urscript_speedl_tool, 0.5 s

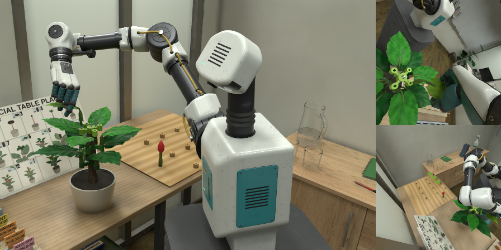R -337 462 1121, -22 96 -17, 59 -1 -80, 22, tips 15 20 124, 15 69 125, 6 45 64, -10 42 57, -22 41 52. Base. Camera 823, 2 40 92, 100 -6 0

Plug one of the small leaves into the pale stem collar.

speedl(in_tool([0.005, -0.001, 0.008, 0.01, 0.00, 0.00]), a=5)
rq_move(238)
set_thumb([0.000, 0.000, 0.000])
set_index([0.000, 0.000, 0.000])
set_middle([0.000, 0.000, 0.000])
set_ring([0.000, 0.000, 0.000])
set_little([0.000, 0.000, 0.000])
set_base([0.000, 0.000, 0.000])
